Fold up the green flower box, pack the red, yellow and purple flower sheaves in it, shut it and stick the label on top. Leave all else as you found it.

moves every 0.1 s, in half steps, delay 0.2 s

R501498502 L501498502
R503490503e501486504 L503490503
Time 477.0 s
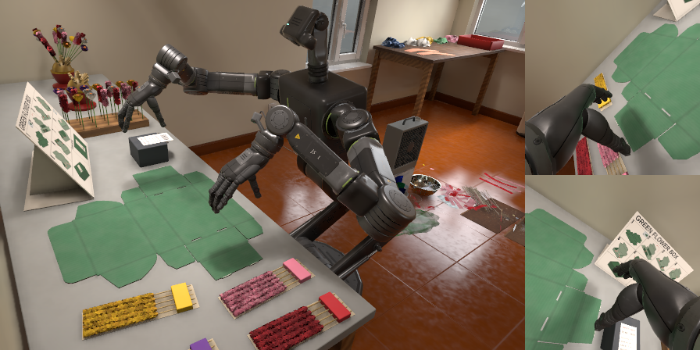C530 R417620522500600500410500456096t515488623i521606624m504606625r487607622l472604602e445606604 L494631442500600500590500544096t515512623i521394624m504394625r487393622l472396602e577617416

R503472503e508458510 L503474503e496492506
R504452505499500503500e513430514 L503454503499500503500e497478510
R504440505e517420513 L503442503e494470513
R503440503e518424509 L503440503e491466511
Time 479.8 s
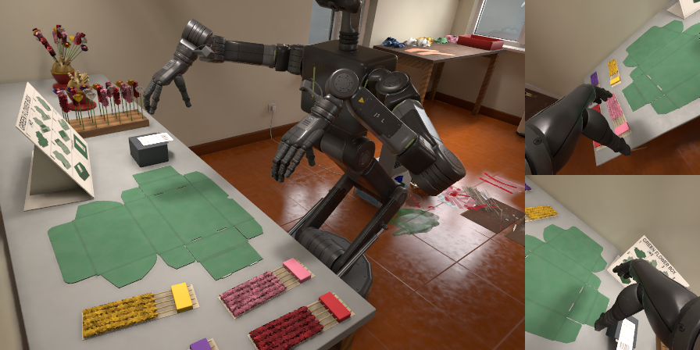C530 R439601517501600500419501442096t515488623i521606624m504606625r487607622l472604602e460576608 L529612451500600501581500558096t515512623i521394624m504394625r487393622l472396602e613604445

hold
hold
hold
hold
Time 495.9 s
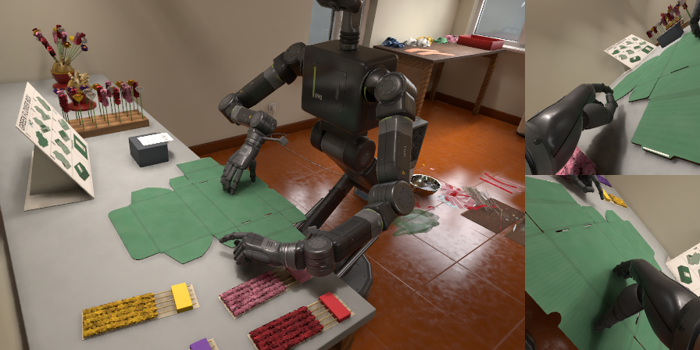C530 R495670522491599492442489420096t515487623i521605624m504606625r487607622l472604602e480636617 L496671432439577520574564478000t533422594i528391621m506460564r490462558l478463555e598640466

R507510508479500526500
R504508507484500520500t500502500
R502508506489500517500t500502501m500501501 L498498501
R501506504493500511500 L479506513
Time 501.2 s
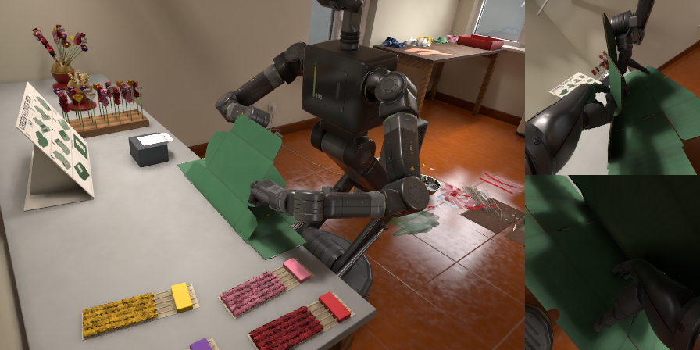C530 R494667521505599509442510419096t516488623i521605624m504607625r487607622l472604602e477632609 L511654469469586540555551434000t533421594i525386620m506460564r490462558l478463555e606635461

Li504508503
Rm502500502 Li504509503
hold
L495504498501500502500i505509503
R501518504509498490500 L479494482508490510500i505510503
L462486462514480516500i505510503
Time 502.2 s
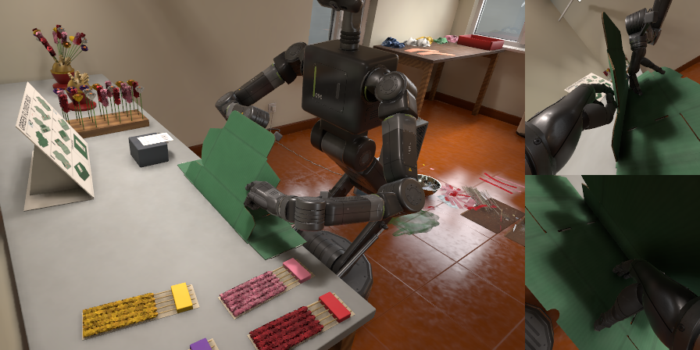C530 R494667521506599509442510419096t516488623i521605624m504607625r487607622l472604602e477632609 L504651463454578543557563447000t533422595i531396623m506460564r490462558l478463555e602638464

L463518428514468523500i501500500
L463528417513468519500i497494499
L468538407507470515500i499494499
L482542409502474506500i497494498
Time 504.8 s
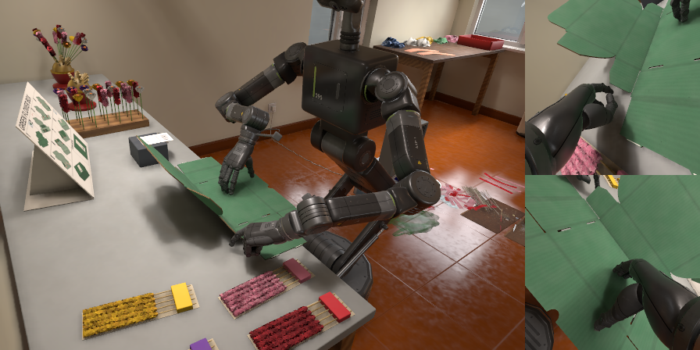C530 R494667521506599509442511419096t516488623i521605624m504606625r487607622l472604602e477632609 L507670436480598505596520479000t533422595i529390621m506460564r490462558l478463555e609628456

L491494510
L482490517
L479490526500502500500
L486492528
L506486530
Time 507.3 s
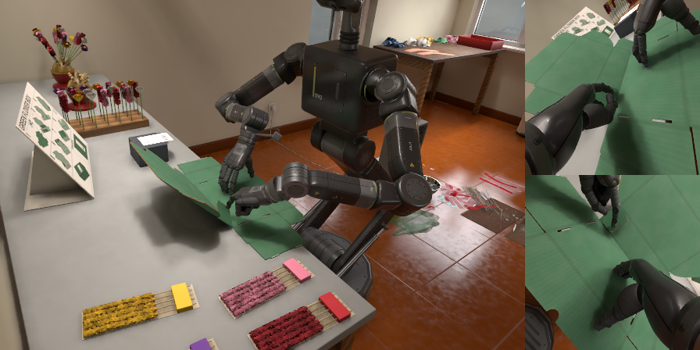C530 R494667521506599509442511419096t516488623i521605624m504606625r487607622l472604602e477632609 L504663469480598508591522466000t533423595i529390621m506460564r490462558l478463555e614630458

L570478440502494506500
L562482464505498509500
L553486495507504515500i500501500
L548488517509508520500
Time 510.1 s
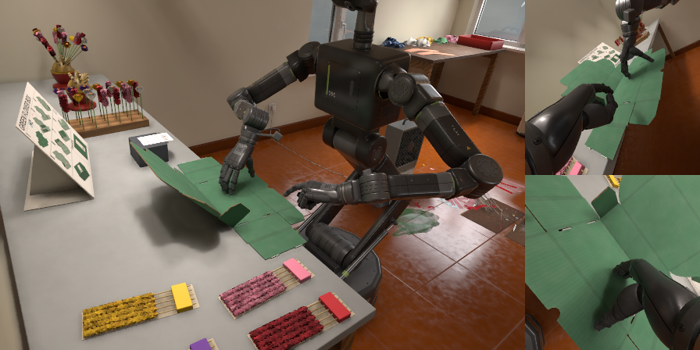C530 R494667521506599509442511419096t516488623i521605624m504608625r487607622l472604602e489628614 L542656472459590516584544467000t533423595i529390621m506460564r490462558l478463555e655621470

R482518489m503495503 B487500500
R482520491m503493502 B488500500
R485520493 B490500500
R490520495m502493502 B491500500
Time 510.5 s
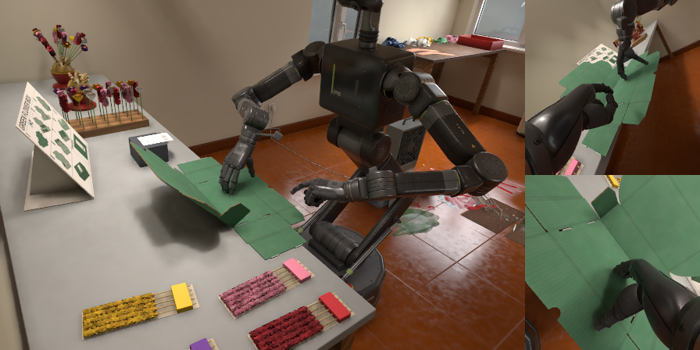C530 R494667522506599509442511419096t516488623i521605624m504608626r487607622l472604602e493627615 L547656475459590516584544467000t533423595i529390621m506460564r490462558l478463555e660621474

R493520498m502492502 B494500500
R497520499 B496500500
B498500500
Rm502492502
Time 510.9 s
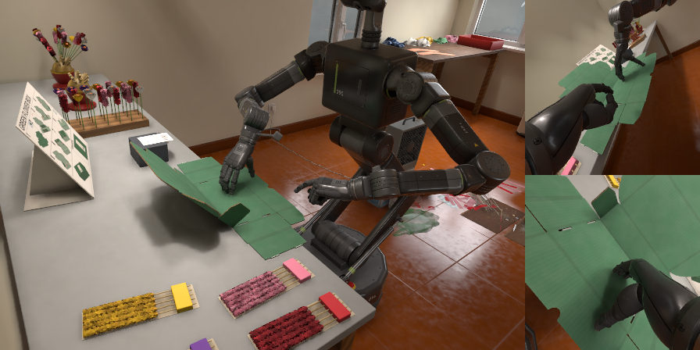C530 R494667522506599509442511419096t516488623i521605624m504608625r487607622l472604602e496626615 L549656477459590516584544467000t533423595i529390621m506460564r490462558l478463555e662621475

R504520507m502492502
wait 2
R498500501500498500500 L499500503
R492508503503488497500m503492502 L496506512502498506500
R487516505508476493500 L494512525505498513500
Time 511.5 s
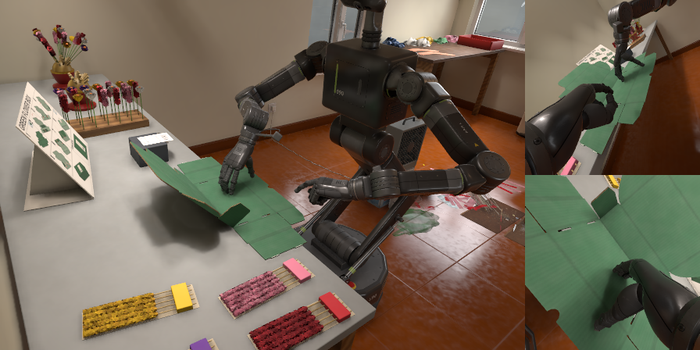C530 R494667521506599509442511419096t516488623i521605624m504607625r487607622l472604602e496626615 L549656477459590516584544467000t533423595i529390621m506460564r490462558l478463555e663621475

R484518510511468490500m501498501 L491522541508496525500
R483520512508462493500m500501501 L488530553511494532500
R481520513507460496500m500503501 L485540560512494534500
R481520513507460496500m500506501 L484542565512494534500
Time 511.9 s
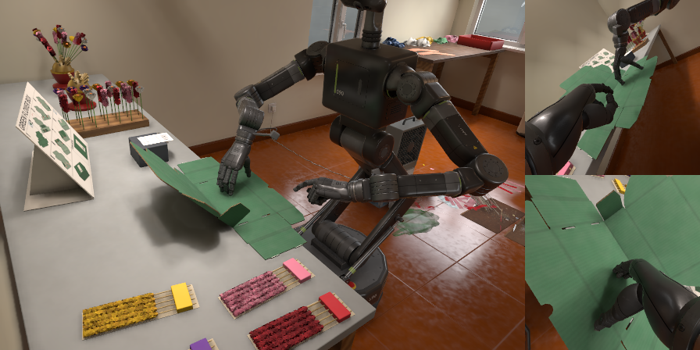C530 R492667521505599511455512411096t516488623i521605624m506599626r487607622l472604602e494624616 L548659482449584519579554471000t533423595i529390621m506460564r490462558l478463555e665629483

R480520511507460496500m499508501 L486550570511494532500
R477520508507460496500m499510501 L487560579510492530500
R477520506508460497500m498512500 L487566580508494523500
R477520506508460497500m498514500 L489572580506496517500
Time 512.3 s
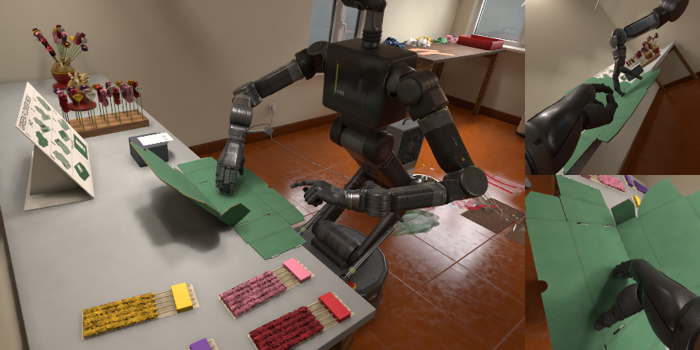C530 R488667522502599512481512403096t516488623i521605624m506597626r487607622l472604602e492622618 L545667496431569523565573479000t533423595i529390621m506460564r490462558l478463555e664648505

R476520504508460497500m497517499 L483574569503496514500e472540592
R477520500508460499500m497518499 L476578561503496509500
R476520498508460499500m496520498 L469566538502498506500
R477520495508460499500m495520498 L470550517
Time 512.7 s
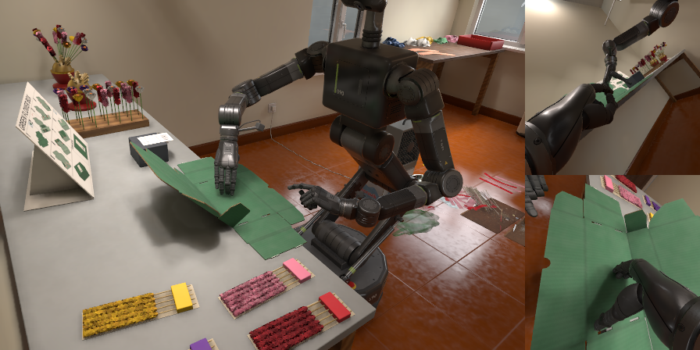C530 R485667523498599512508512401096t516488623i521605624m506598626r487607622l472604602e492619616 L542680510422559522556581484000t533423595i529390621m506460564r490462558l478463555e659657525

R478520493508462499500m495521497 L480528503
R482522491508460499500m495519497
R484522491509460501500
R486520490509462501500m496516497
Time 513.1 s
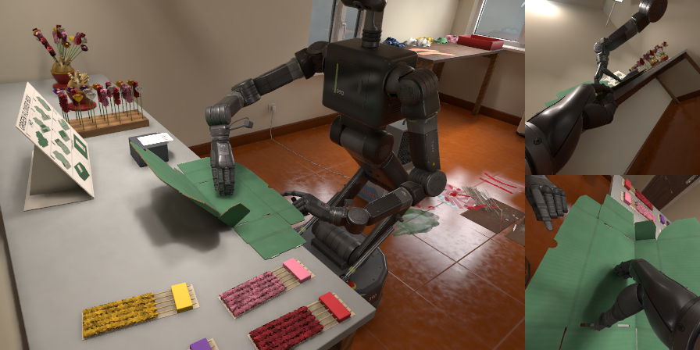C530 R480667521495599510534512407096t516488623i521605624m504605625r487607622l472604602e492617611 L537689515421557522555582485000t533423595i529390621m506460564r490462558l478463555e653660529

R491520492509476501500 L499500496
hold
Rm498508498
Rm498506499
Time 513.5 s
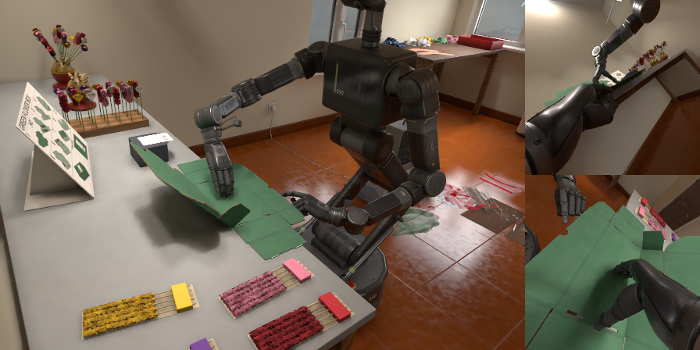C530 R477667520493599509553511416096t516488623i521605624m502613624r487607622l472604602e493616605 L537689514421557522555582485000t533423595i529390621m506460564r490462558l478463555e653660529

Rm499505499
Rm499503500
R504518499510498503500m500502500
Rm500501501 L501502496
R503518501m500501501
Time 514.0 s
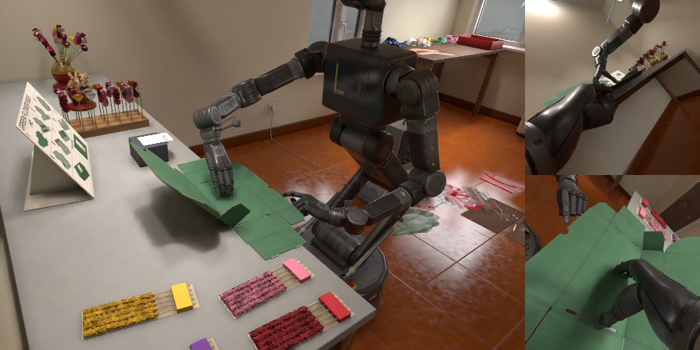C530 R477667520493599509553511416096t516488623i521605624m503612624r487607622l472604602e493616605 L537689514421557522555582485000t533423595i529390621m506460564r490462558l478463555e653660529

Rm500500501
Rm501500501
Rm501499502
Rm501498502
Rm501497502 L491500492
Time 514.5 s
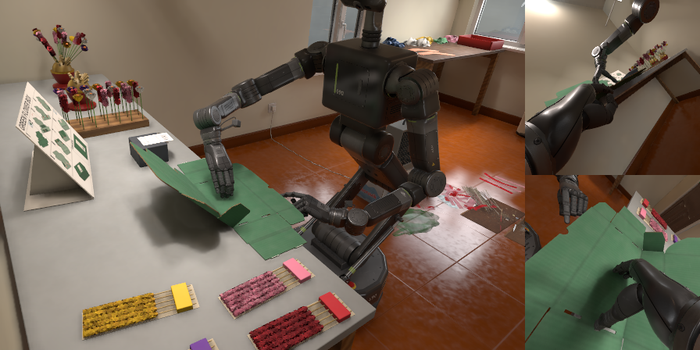C530 R478667519492599509553512416096t516488623i521605624m503611624r487607622l472604602e493616605 L538689514421557522555582485000t533423595i529390621m506460564r490462558l478463555e653660529

Rm501497502 L479498482
Rm502496502 L468496475
R502520506509500501500m502495502 L466496476
L475482481
Rm502495503 L485460488499500498500
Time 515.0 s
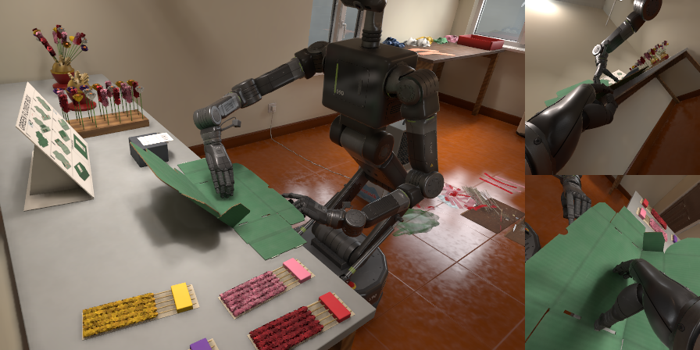C530 R478667519492599509553512416096t516488623i521605624m503610624r487607622l472604602e493616605 L534689510421557522555582485000t533423595i529390621m506460564r490462558l478463555e649661525

Rm502494503 L491442492499500496500e522488465
L489438493498500494500e521484455
R501520508m502494502 L485442488498500494500e512482449
Rm502493502 L478446484498500494500r499500501e502482444
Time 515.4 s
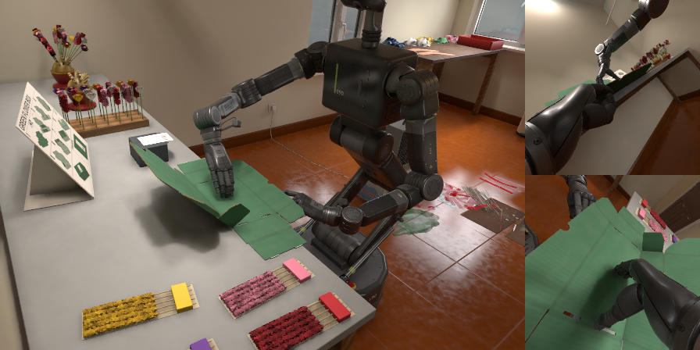C530 R478667519493599508553511416096t516488623i521605624m503609625r487607622l472604602e493616605 L531682508422558522556581485000t533423595i529391622m506460564r490462558l478463555e650659520

L471452478496500489500i500498499l500500499e495476428
L466454474494500483500e490464402
Rm502493503 L464460470494500477500i499495498e483448383
L462468469494500475500l501500500
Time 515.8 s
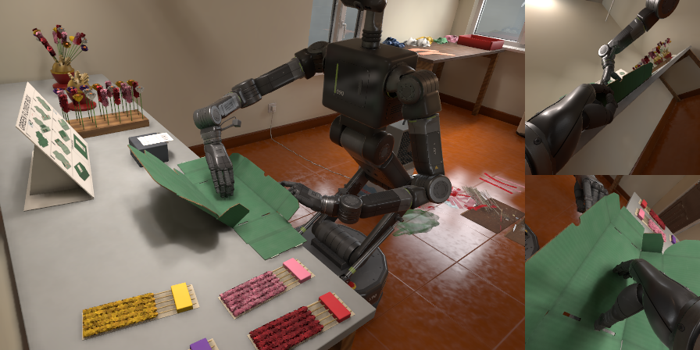C530 R478666519493599508553511416096t516488623i521605624m503608625r487607622l472604602e493616605 L527672505425563521561578483000t533423595i529394622m506460564r490462559l478463554e650655507

Rm503492503 L464478468494500475500r501500500
L466486469494500477500i498494498
Rm504491502 L472496474495500480500i498494498
Rm504490502 L475500477495498485500l500499501
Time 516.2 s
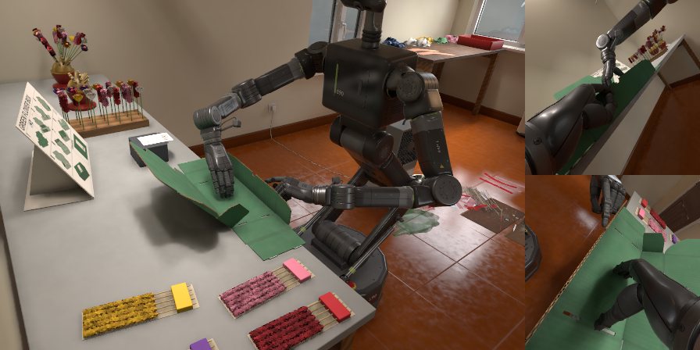C530 R478667519493599509553511416096t516488623i521605624m503609625r487607622l472604602e493616605 L521668500436575518572567480000t533423595i530392622m506460564r490462559l479463554e644644487

L482504483496498489500i497495499l500500501
Rm504490502 L488506489i497495499
Rm504490502 L492506494
L495506498i496497499
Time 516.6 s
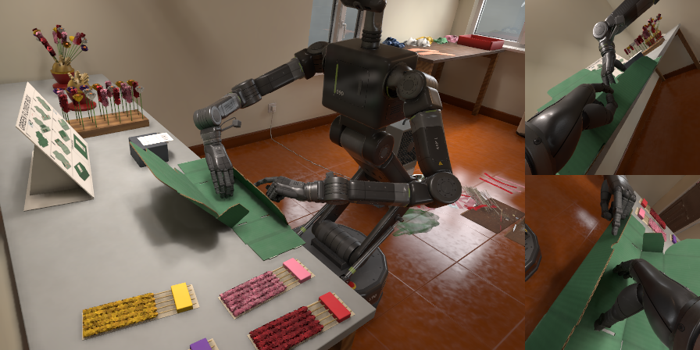C530 R478667518493599509552511416096t516488623i521605624m503608625r487607622l472604602e493616605 L517667496443580516577559478000t533423595i530388621m506460564r491462559l479462555e639641483

Rm504489502 L516506497502498506500i497497499
L549506496506498517500i497497499
L578512488509498527500
L592524479508498531500i497502500
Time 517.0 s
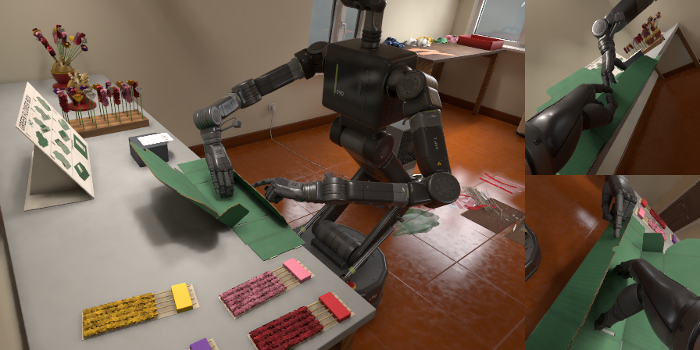C530 R478667518493599509552511416096t516488623i521605624m504608625r487607622l472604602e493616605 L518668496441579517576562478000t533423595i529384619m506460564r491462559l479463555e643642485

Rm503489503 L592532467508498529500
Rm503489503 L588534453505498521500i499502500
L580528443504500511500i500503501
Rm503489503 L574522437500502500500i501504501e532486500
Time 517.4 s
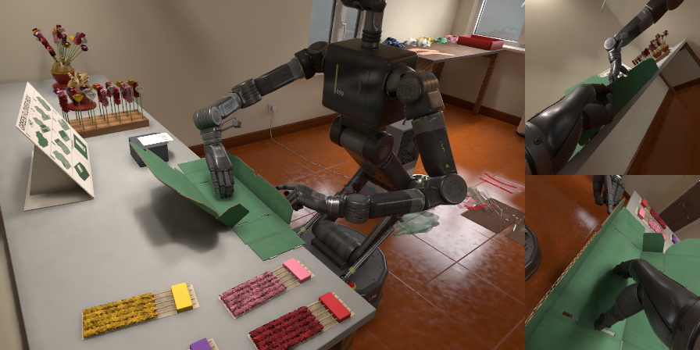C530 R478667518493599509552511416096t516488623i521605624m504607625r487607622l472604602e493616605 L535671491427565520562576483000t533423595i527386620m506460564r491462559l479463555e656651504

L569514436496502489500i502504501e536466469
L564506438494504477500i502502501
Rm503489502 L552500448493504473500
L539496459494504475500
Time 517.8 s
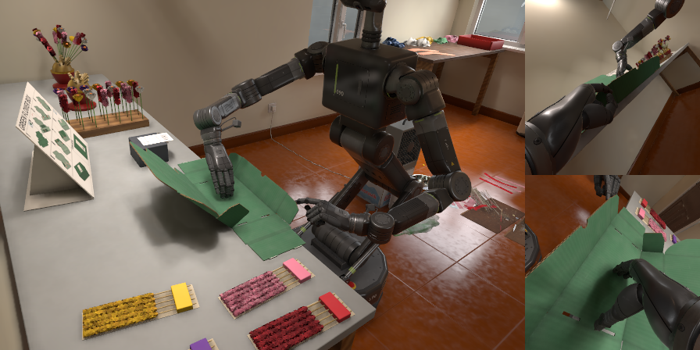C530 R478667518493599509553511416096t516488623i521605624m504606625r487607622l472604602e493616605 L549675479427566520563575481000t533423595i528390621m506460564r491462559l479463555e663646500

L524496477494502483500
L509498490
hold
hold
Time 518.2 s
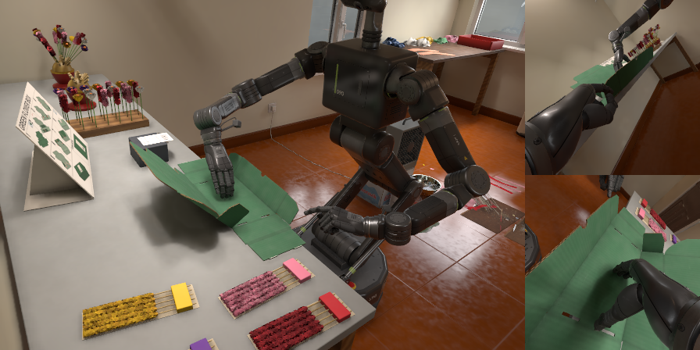C530 R478667518493599509553511416096t516488623i521605624m504606625r487607622l472604602e493616605 L556675471438576519573565477000t533423595i529390621m506460564r491462559l479463555e666639494

Rm502490502
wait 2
L499498503
L498496505
Rm502490502
L499498504
hold
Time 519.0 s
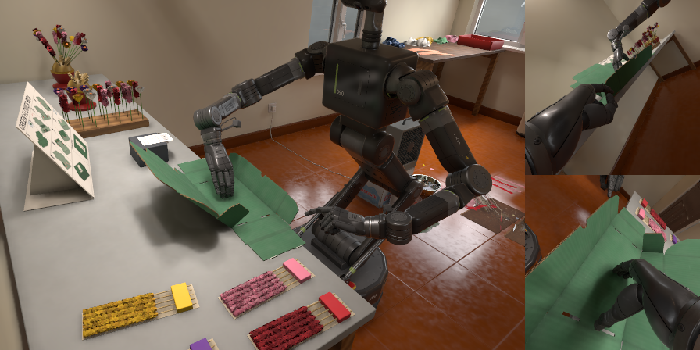C530 R478667518493599509553511416096t516488623i521605624m504606625r487607622l472604602e493616605 L556675472438576519573565477000t533423595i529390621m506460564r491462559l479463555e666639494

L499498503
hold
L491498505500502500500
Rm502491502 L480500511
L474500517
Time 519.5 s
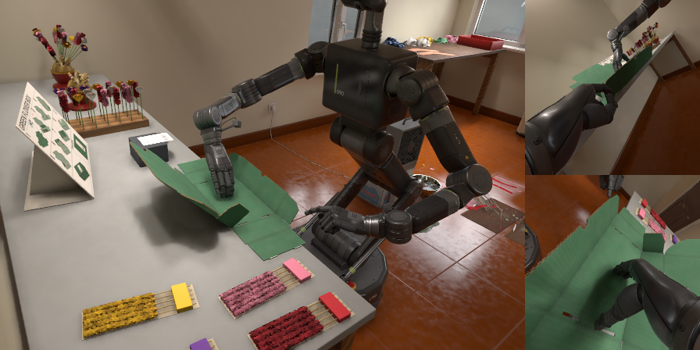C530 R478667518493599509553511416096t516488623i521605624m504606625r487607622l472604602e493616605 L556675472438576519573565477000t533423595i529390621m506460564r491462559l479463555e666639494

L475496519
L472490505499502498500
L461482486499504496500
Rm503490503 L447476467497512491500e443482443
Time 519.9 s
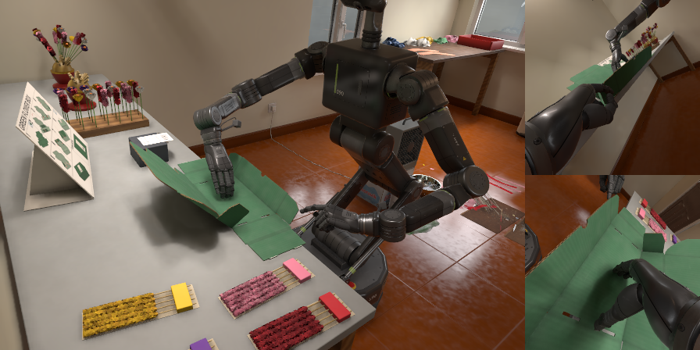C530 R478667518493599509553511416096t516488623i521605624m504606625r487607622l472604602e493616605 L552674475439576520573565476000t533423595i529390621m506460564r491462559l479463555e663640493

L436472461495520485500
L427470466491526480500
L419470479490528476500
L417472499488530477500
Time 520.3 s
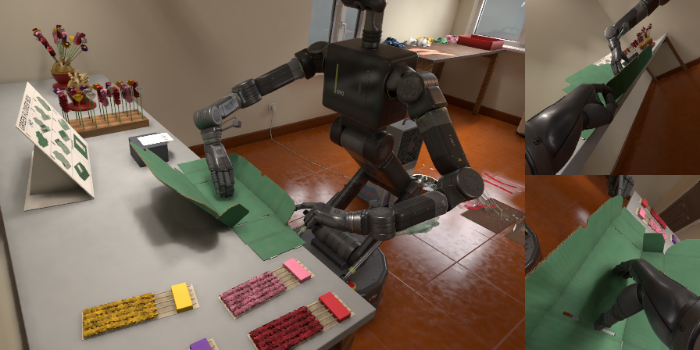C530 R478667518493599509553511416096t516488623i521605624m504607625r487607622l472604602e493616605 L542670469446581523574559468000t533423595i530391622m506460564r491462559l479463555e649636481

L421474516486530477500i499498499
L433478533484528478500i499498499
Rm502491502 L445482544482528479500
L460490551482526479500i499497499
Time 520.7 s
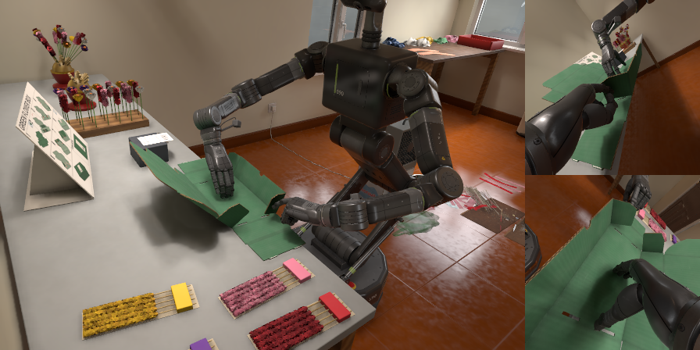C530 R478667518493599509553511416096t516488623i521605624m505606625r487607622l472604602e493616605 L527666469464590526573544448000t533423595i529392622m506460564r491462559l479463555e627631474

Rm501491502 L472496554480526479500
L485500549481522481500i500498500
L496502544484520484500i501499500
L501502535488516489500
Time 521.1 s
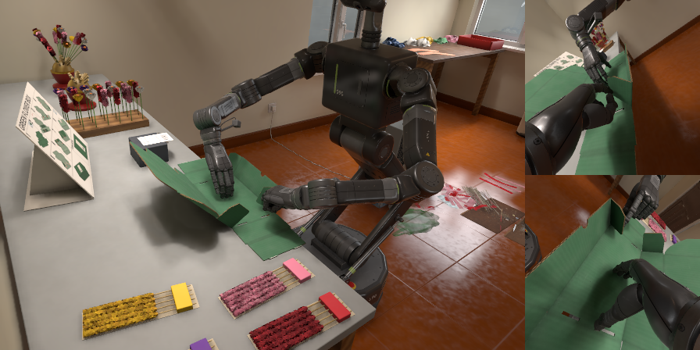C530 R478667518493599509553511416096t516488623i521605624m505606625r487607622l472604602e493616605 L521665478482597518568526431000t533423595i527389621m506460564r491462559l479463555e616628472

L504502524491512492500
L501498504497502499500i501500500
L499494485506492506500
L499492471512484511500i501500500e520500497
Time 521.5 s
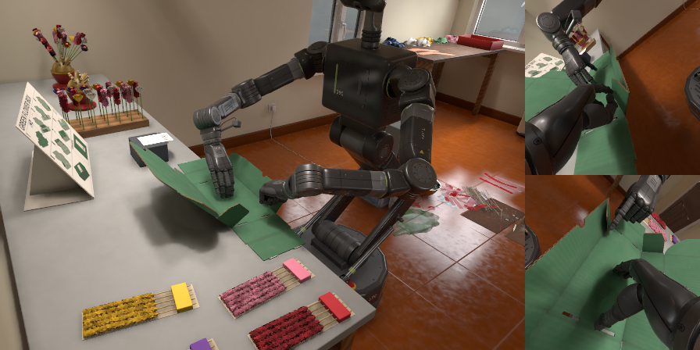C530 R478667518493599509553511416096t516488623i521605624m504606625r487607622l472604602e493616605 L521666484490599512562516423000t533423595i528389621m506460564r491462559l479463555e613627472

L500490468515482512500i501500500
L503490465513482513500
L507492466511484515500
L513494464511482515500i500501500
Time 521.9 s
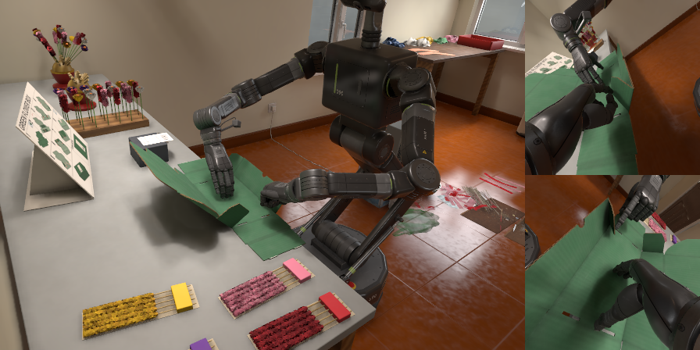C530 R478667518493599509553511416096t516488623i521605624m504606625r487607622l472604602e493615605 L521664479482597519568526431000t533423595i529389621m506460564r491462559l479463555e617627472

L515494463511482515500
L526494453513480514500
L541492440515474518500
L553496446513470519500
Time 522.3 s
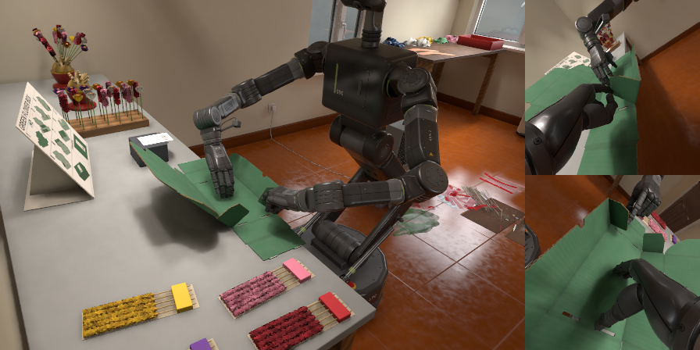C530 R478667518493599509553511416096t516488623i521605624m504606625r487607622l472604602e493616605 L523663471470592524572538442000t533423595i529390621m506460564r491462559l479463555e624630473

L557498468508468516500
Rm501491502 L554502490505468513500
L554502497504466511500e598502522
L554508498505466513500e594500527
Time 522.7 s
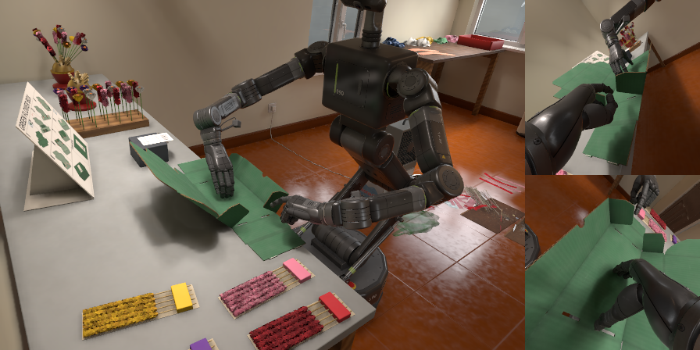C530 R478667518493599509553511416096t516488623i521605624m504606625r487607622l472604602e493616605 L532662462455586523577550461000t533423595i529390621m506460564r491462559l479463555e641632475

L556512498505468513500e588504536
Rm502492503 L559524501503470516500
L562534502503470516500
L561544505504470518500
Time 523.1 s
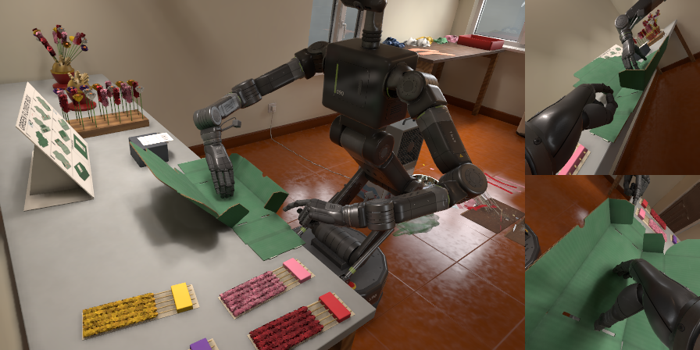C530 R478667518493599509553511416096t516488623i521605624m504606625r487607622l472604602e493616605 L543664461444581514579558480000t533423595i529390621m506460564r491462559l479463555e658633482

L563548504502470518500
L556546504501474515500
Rm502491502 L544536504500480513500
L524520502500488506500
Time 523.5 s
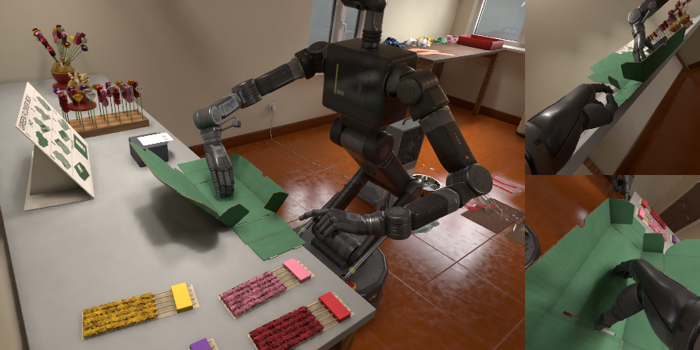C530 R478667518493599509553511416096t516488623i521605624m504607626r487607622l472604602e493616605 L555672461432574503574568497000t533423595i529390621m506460564r491462559l479463555e669642500

hold
L500500500500498500500
hold
Rm502491502
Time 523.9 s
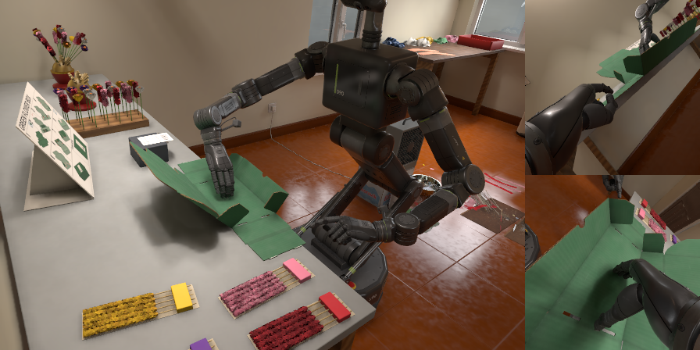C530 R478667518493599509553511416096t516488623i521605624m504607625r487607622l472604602e493616605 L560676461429571498571571502000t533423595i529390621m506460564r491462559l479463555e670645506

L496512501
L491550499500496500500e474524515
L485578494500494500500e457536523
L477562487
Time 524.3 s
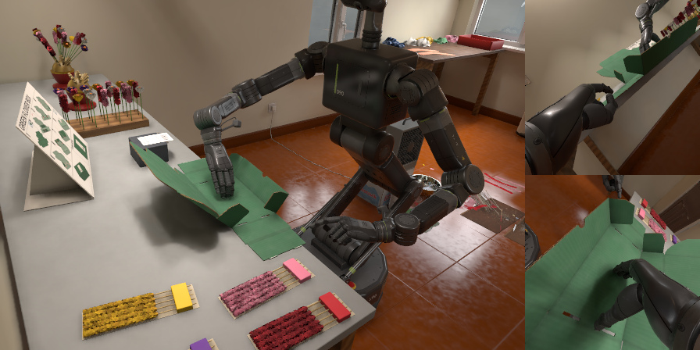C530 R478667518493599509553511416096t516488623i521605624m504606625r487607622l472604602e493616605 L559678461429571497571571503000t533423595i529390621m506460564r491462559l479463555e668647507

L470526481
Rm503491502 L465500478
L468488481
L479466488500498500500
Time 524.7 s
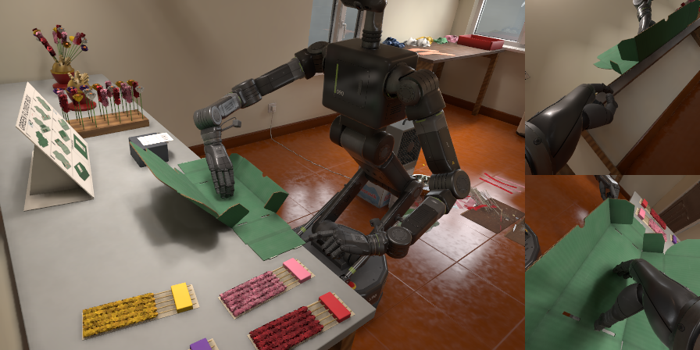C530 R478667518493599509553511416096t516488623i521605624m504606625r487607622l472604602e493616605 L555688458429570496570571505000t533423595i529390621m506460564r491462559l479463555e660651507

L487446494499502504500
L478432493499510509500
L462422488500518513500e478484455
L452416495501520515500i499499500
